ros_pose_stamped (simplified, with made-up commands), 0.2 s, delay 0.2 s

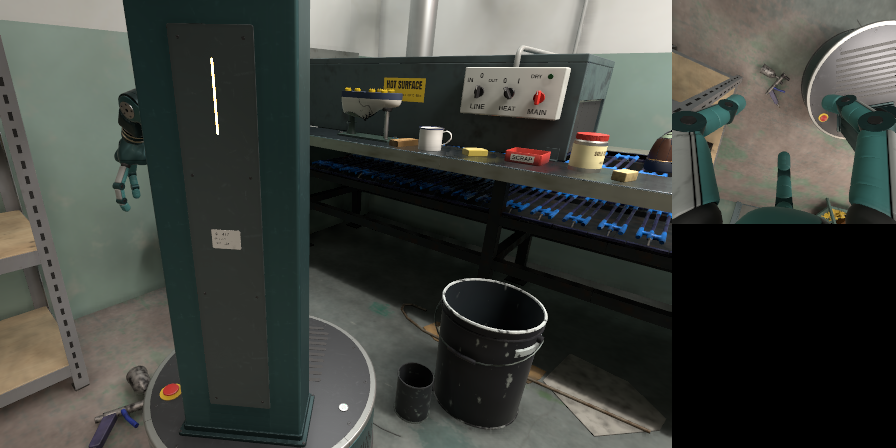R 164 340 617, 0 0 -100, -67 -75 0, 99, tips 0 -58 152, 50 29 152, -50 29 153. Base. Camera -710 -212 910, 93 7 -35, 9 -100 3
pose: {position: {x: 0.1644, y: 0.3399, z: 0.6173}, orientation: {x: -0.935, y: 0.356, z: 0.000, w: 0.002}}
gripper: {position: 0.0991}
thumb: {thumb_x: 0.0000, thumb_y: -0.0582, thumb_z: 0.1523}
index: {index_x: 0.0499, index_y: 0.0288, index_z: 0.1524}
middle: {middle_x: -0.0499, middle_y: 0.0288, middle_z: 0.1526}
base: {forward: 0.0000, left: 0.0000, turn_left: 0.000}

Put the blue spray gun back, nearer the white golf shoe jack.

pose: {position: {x: 0.1636, y: 0.3394, z: 0.6127}, orientation: {x: -0.935, y: 0.356, z: 0.000, w: 0.002}}
gripper: {position: 0.0994}
thumb: {thumb_x: 0.0000, thumb_y: -0.0578, thumb_z: 0.1523}
index: {index_x: 0.0503, index_y: 0.0288, index_z: 0.1524}
middle: {middle_x: -0.0504, middle_y: 0.0288, middle_z: 0.1525}
